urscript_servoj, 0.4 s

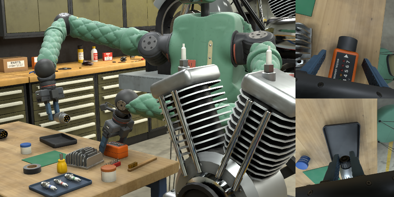R joints 29 106 -45 129 -79 60 -45, 484 -539 108, 8 21 -98, -94 35 0, 23. L joints 69 19 -84 111 -100 70 -20, 571 -210 36, -16 -44 -89, -95 32 1, 85. Torso joints 699. Camera 1997 637 517, -89 -43 -18, -43 90 -3
servoj([0.4985, 1.8561, -0.7847, 2.2509, -1.3779, 1.0416, -0.7815]) # right
rq_move(201) # right
servoj([1.2000, 0.3299, -1.4602, 1.9356, -1.7416, 1.2233, -0.3540]) # left
rq_move(59) # left
set_torso([0.699])

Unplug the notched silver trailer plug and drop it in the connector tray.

servoj([0.5036, 1.8726, -0.8029, 2.2440, -1.3787, 1.0315, -0.7936]) # right
rq_move(255) # right
servoj([1.2569, 0.3544, -1.4052, 1.9728, -1.6666, 1.2735, -0.3391]) # left
